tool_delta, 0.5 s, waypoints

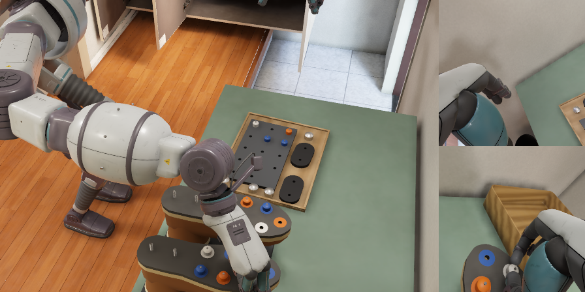R 50 884 557, 1 100 0, 43 0 -90, 4, tips 24 40 133, 28 73 135, 8 56 78. L 187 706 1304, 0 100 0, -97 0 26, 119, tips 22 14 152, 30 -130 154, 6 -130 154. Base. Camera 1052, 0 69 73, 100 0 0

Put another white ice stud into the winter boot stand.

R500500499500500500505t500495500i499505500m500500500 L500500500 B500500500
